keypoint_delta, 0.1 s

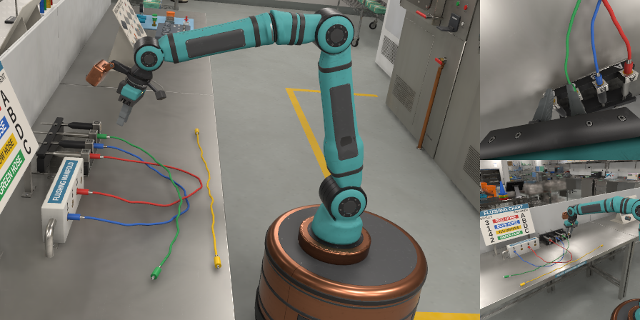R -288 682 1635, -32 95 0, -14 -5 -99, 26. Camera 785, 4 43 90, 99 -10 0

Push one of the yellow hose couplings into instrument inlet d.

R561489537512505498484496507
